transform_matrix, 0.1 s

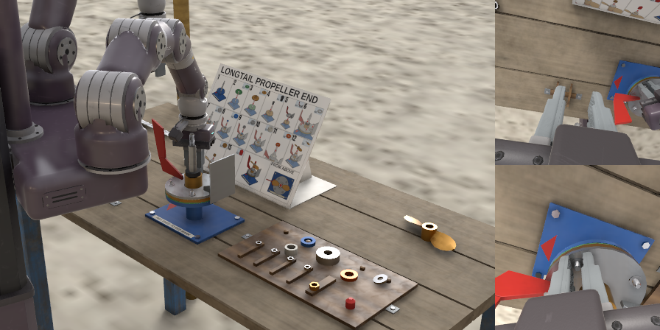R 404 200 101, 0 0 -100, 71 -70 0, 15. L 401 414 307, 0 0 -100, 26 -96 0, 30. Base. Camera -368 -1420 945, 45 79 -42, 87 -50 0
right matrix: 0.701 0.713 0.000 0.404 0.713 -0.701 0.000 0.200 0.000 0.000 -1.000 0.101; gripper: 0.015
left matrix: 0.965 0.262 0.002 0.401 0.262 -0.965 0.000 0.414 0.002 0.000 -1.000 0.307; gripper: 0.030
base: 0.000 0.000 0.000

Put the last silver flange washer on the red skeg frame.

right matrix: 0.701 0.713 0.001 0.403 0.713 -0.701 0.000 0.200 0.001 0.001 -1.000 0.099; gripper: 0.030
